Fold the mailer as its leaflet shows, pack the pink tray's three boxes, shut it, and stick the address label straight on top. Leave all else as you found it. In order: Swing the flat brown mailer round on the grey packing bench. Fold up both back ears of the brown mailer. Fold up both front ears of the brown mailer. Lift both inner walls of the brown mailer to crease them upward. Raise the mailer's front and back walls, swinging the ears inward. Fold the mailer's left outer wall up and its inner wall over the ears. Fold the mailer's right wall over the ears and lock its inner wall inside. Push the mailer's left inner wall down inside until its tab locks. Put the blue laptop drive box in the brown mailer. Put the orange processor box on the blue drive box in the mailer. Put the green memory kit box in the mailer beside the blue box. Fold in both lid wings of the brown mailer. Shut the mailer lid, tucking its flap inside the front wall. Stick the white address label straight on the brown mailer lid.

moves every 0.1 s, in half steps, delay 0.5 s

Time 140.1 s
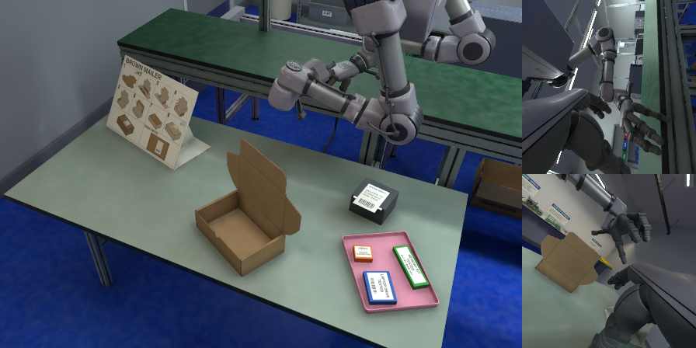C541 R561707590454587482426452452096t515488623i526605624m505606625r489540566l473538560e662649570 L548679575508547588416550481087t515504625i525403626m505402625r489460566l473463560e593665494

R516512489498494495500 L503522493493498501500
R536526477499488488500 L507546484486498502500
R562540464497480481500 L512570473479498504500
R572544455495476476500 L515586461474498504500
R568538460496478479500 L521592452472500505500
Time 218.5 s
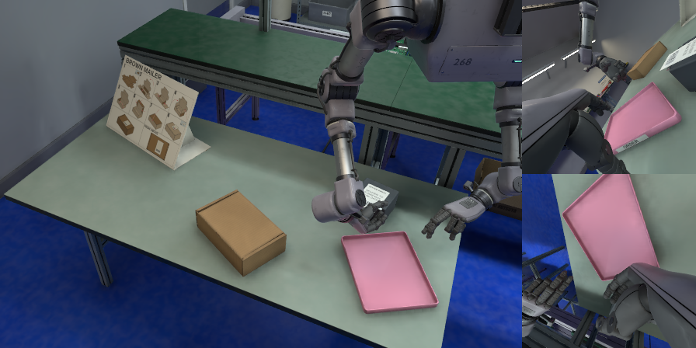C541 R593735485583499555504600496032t515523625i523570625m505570626r489540566l473538560e555656521 L638753479463586466583547530096t515512623i526394624m505394625r489460566l473462559e675650536

hold
hold
hold
hold
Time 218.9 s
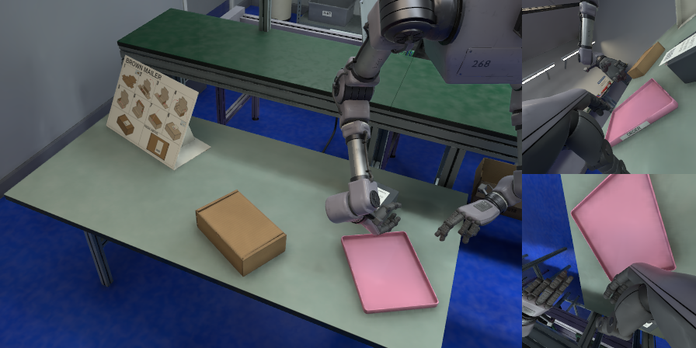C541 R601735484584499554504600496032t515523625i523570625m505570626r489540566l473538560e565656521 L645753477462586466583547528096t515512623i526394624m505394625r489460566l473462559e685650533

R487510510499494502500 L494492519504502502500
R473520521498486504500 L484484541508502506500
R457528533499478506500 L474472565516504509500
R445534541499472508500 L472464573518506510500
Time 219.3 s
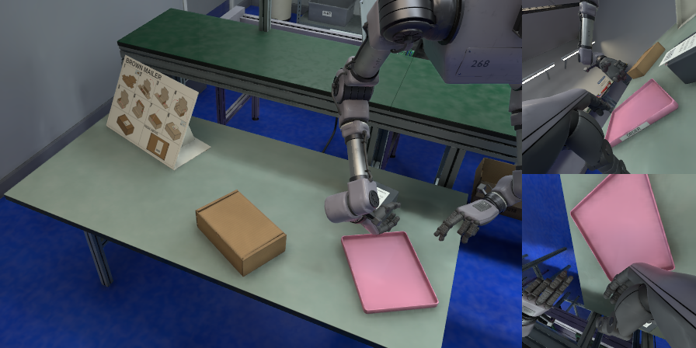C541 R600735484584499554504600496032t515523625i523570625m505570626r489540566l473538560e564656521 L644753477462586466583547528096t515512623i526394624m505394625r489460566l473462559e685650533

R436534546499468508500 L476468564516504509500
R436530546501468507500 L484476547512502507500
R448522534502474505500 L492488523
R463518525501480503500 L497496507502502501500
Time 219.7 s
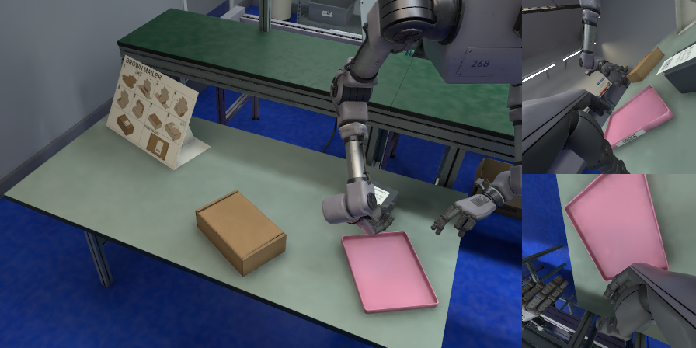C541 R596738487580501560502600496032t515523625i523570625m505570626r489540566l473538560e564656520 L642751483460587471582548530096t515512623i526394624m505394625r489460566l473462559e684648535

R483530523499488502500
R498544523 L500500500
R510550522
R510550522
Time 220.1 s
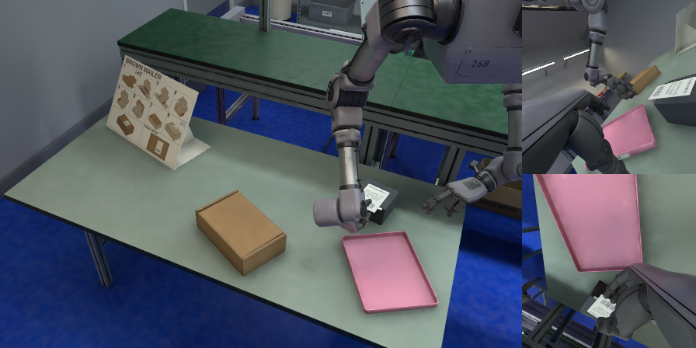C541 R581745498563505577498600496032t515523625i523570625m505570626r489540566l473538560e560658517 L637744496454587481580550532096t515512623i526394624m505394625r489460566l473462559e681641542

R505530513499498502500
R502510505
hold
hold
